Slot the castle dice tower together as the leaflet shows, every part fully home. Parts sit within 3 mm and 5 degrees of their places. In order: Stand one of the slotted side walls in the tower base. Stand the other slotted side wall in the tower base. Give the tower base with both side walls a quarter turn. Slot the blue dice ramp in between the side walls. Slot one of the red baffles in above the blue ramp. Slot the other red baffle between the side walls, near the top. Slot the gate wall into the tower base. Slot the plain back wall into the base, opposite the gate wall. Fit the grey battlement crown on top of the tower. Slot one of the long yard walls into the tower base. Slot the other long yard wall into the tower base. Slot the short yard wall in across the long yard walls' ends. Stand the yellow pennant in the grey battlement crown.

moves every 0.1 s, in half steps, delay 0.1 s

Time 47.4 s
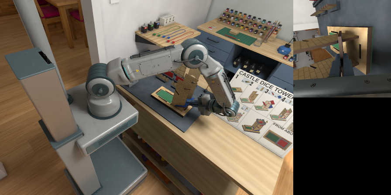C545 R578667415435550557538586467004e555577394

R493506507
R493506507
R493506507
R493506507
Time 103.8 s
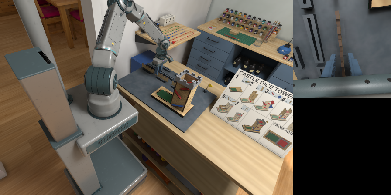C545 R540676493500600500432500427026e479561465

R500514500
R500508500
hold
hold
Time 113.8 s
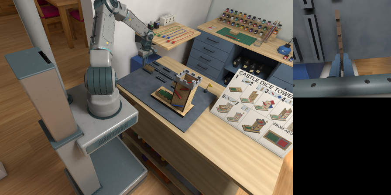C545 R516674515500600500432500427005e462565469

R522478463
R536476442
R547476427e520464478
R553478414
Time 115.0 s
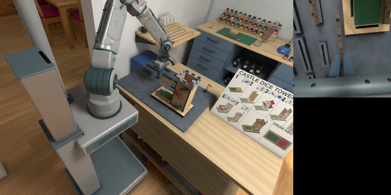C545 R542667470499600500433500426005e481548455

R533514428e545496483
R523512449e533498489
R515510466e523502492
R506506483e512500497
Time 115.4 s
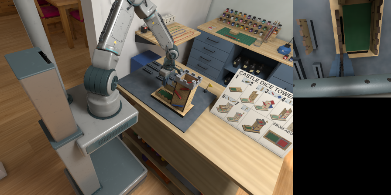C545 R549670455499600500433500426005e491547451

R501502494e504500500
hold
hold
R502502500
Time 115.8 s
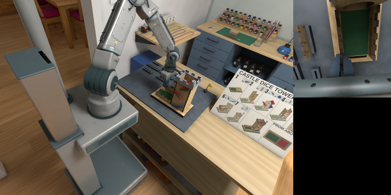C545 R550671453500600500433500426005e492547451

R504506498
R506508495
R504508498
R502508500
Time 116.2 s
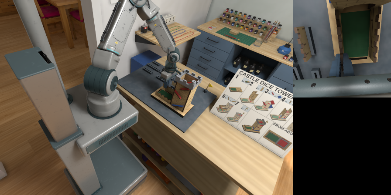C545 R551672452499600500433500426005e493547451

R500510500
R502510500
R500510500
R500510500
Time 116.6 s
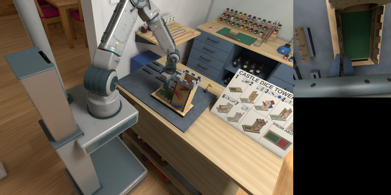C545 R551674452499600500433500426005e495549452

R500510500
R500510500
R500510500
R500510500
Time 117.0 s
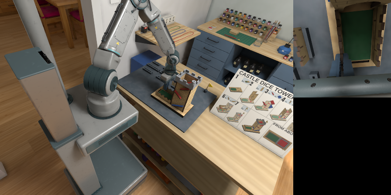C545 R551676452500600500433500426005e496550452

hold
R500504500
hold
hold
R500500500
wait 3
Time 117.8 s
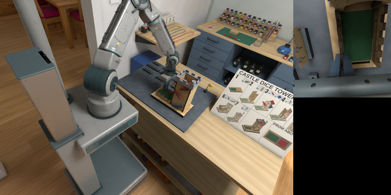C545 R551677452500600500433500426005e496550452

R500500500500500500513
hold
hold
hold
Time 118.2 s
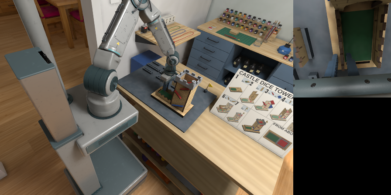C545 R551677452500600500433500426018e496550452

R500498500
R500486500
R502472500500500500508
R502462500
R504462502
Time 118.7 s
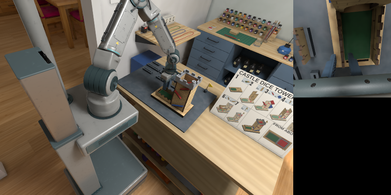C545 R551674452500600500433500426026e495549451

R517468510
R534476521
R557488530500502500500
R572500537
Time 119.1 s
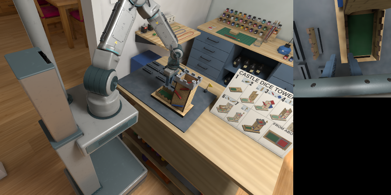C545 R556667455500600500433500426026e493547450

R572510537500502500500
R562514532
R543512524
R528510515
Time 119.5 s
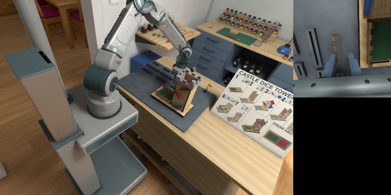C545 R569669462499600500432499427026e501555454

R513506507
hold
R500500500
hold
R500502500
R500510500
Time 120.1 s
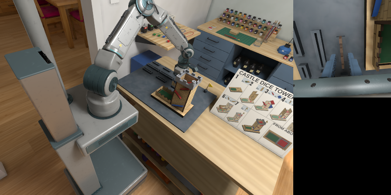C545 R572670463500600500432500427026e503558455

R500518500
R500526502e505518510
R500528500e505518510
R500526500e507516507
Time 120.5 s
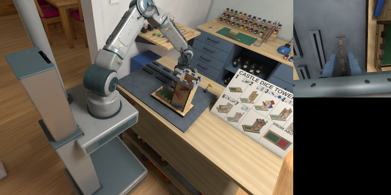C545 R572673464500600500432500427026e504560456

R500520500502502500500e506510503
R500514498
R500508498500500500474
hold
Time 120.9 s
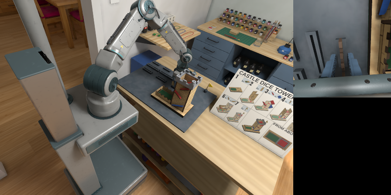C545 R572678464500600501432500427026e505563457

hold
hold
R500498500
R500482500
